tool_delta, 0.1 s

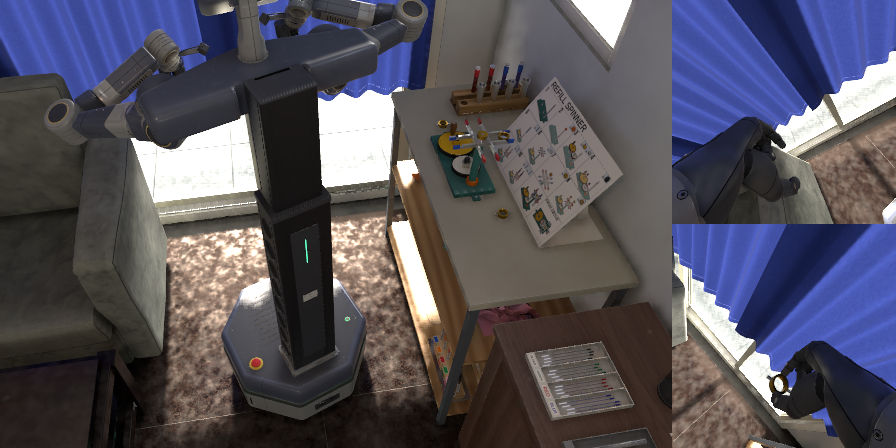R -171 985 1583, 0 100 0, -44 0 90, 14, tips 15 28 125, 15 69 125, 6 45 63, -10 43 56, -22 41 51. L -468 1006 1419, 0 100 0, 24 0 -97, 31, tips 15 -15 124, 15 -78 125, 6 -44 74, -10 -41 66, -21 -39 60. Base. Camera 2069, -1 75 66, 100 2 0

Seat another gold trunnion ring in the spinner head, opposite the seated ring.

R500500500500500500486t501508498i501492499m500500500r500500500l501500500 L500500500500500500499t500500500m500500499r500500500l500500500 B500500425
